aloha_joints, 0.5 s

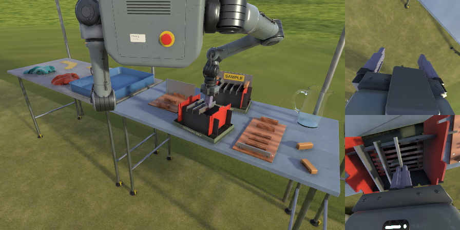R joints 74 42 -111 108 -63 -20 6, 373 -207 1047, 0 0 -100, -54 -84 0, 4. L joints -10 -3 27 112 10 -102 -37, 321 419 1042, 0 0 -100, 0 -100 0, 94. Torso joints 701. Base. Camera -778 -194 1592, 87 15 -48, 17 -98 0
[-0.177, -0.048, 0.473, 1.962, 0.178, -1.787, -0.648, 1.00, 1.295, 0.733, -1.931, 1.883, -1.105, -0.354, 0.103, 0.04, 0.701, 0.000, 0.000, 0.000]

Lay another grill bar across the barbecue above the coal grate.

[-0.176, -0.048, 0.473, 1.963, 0.178, -1.787, -0.648, 1.00, 1.276, 0.725, -1.937, 1.862, -1.085, -0.365, 0.087, 0.17, 0.701, 0.000, 0.000, 0.000]
